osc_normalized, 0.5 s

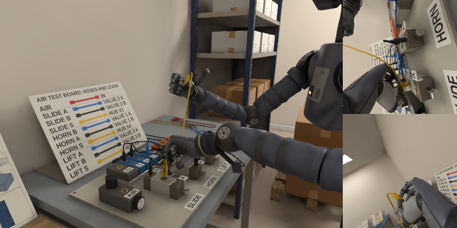R 563 86 1134, -32 94 5, 82 25 51, 0, tips 18 38 106, 19 59 108, 6 45 63, -10 43 56, -22 41 51. L 599 308 918, 74 33 -58, -43 90 -3, 1, tips 17 -35 107, 19 -56 109, 6 -46 62, -11 -43 55, -22 -42 51. Base. Camera 448 938 1251, 18 -95 -25, -98 -19 0

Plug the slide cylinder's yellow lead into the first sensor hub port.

[0.000, 0.000, 0.000, 0.000, 0.000, 0.000, 1.00, 0.000, 0.000, 0.000, 0.000, 0.000, 0.000, 0.000, 0.000, 0.000, 0.000, 0.000, 0.000, 0.000, 0.000, 0.000, 0.001, 0.013, -0.061, 0.004, 0.024, 0.000, 0.99, 0.006, -0.033, -0.030, 0.013, 0.030, -0.031, 0.000, 0.000, 0.000, 0.000, 0.000, 0.000, 0.000, 0.000, 0.000, 0.000, 0.000, 0.000]
